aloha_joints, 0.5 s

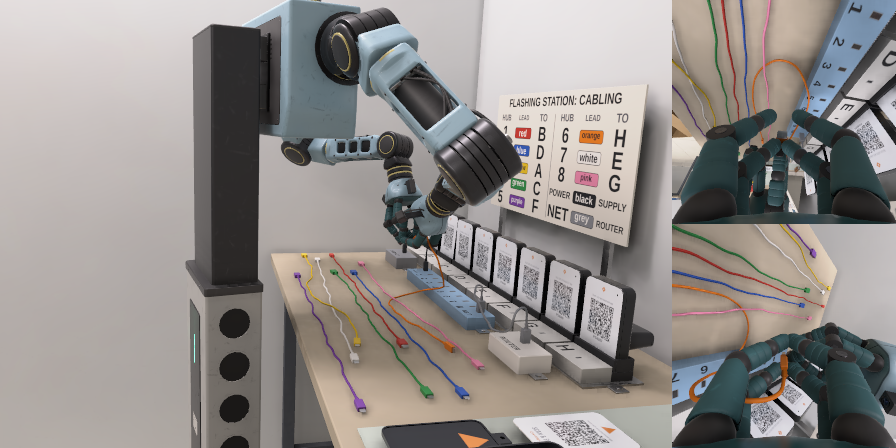R joints 19 53 -62 123 70 -40 -48, 310 -15 157, 4 76 -65, -10 65 76, 0, tips 19 0 129, 19 9 130, -19 9 131, -19 -9 131. L joints 30 40 -64 121 55 -73 -114, 333 28 150, 0 -42 -91, 100 -1 0, 15, tips 18 16 131, 19 -15 131, -19 -11 131, -19 5 128. Torso joints 840. Base. Camera -344 -1075 407, 40 90 -18, 92 -40 3
[0.530, 0.705, -1.109, 2.109, 0.954, -1.271, -1.995, 0.13, 0.018, 0.016, 0.131, 0.019, -0.015, 0.131, -0.019, -0.011, 0.131, -0.019, 0.005, 0.128, 0.333, 0.923, -1.077, 2.143, 1.225, -0.698, -0.836, 0.00, 0.019, 0.000, 0.129, 0.019, 0.009, 0.130, -0.019, 0.009, 0.131, -0.019, -0.009, 0.131, 0.840, 0.000, 0.000, 0.000]

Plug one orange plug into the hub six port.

[0.530, 0.705, -1.108, 2.110, 0.955, -1.270, -1.994, 0.35, 0.018, 0.027, 0.131, 0.019, -0.027, 0.131, -0.019, -0.029, 0.131, -0.019, 0.025, 0.131, 0.333, 0.922, -1.077, 2.142, 1.224, -0.699, -0.835, 0.00, 0.019, 0.022, 0.112, 0.019, -0.027, 0.102, -0.019, -0.030, 0.100, -0.019, 0.030, 0.101, 0.840, 0.000, 0.000, 0.000]
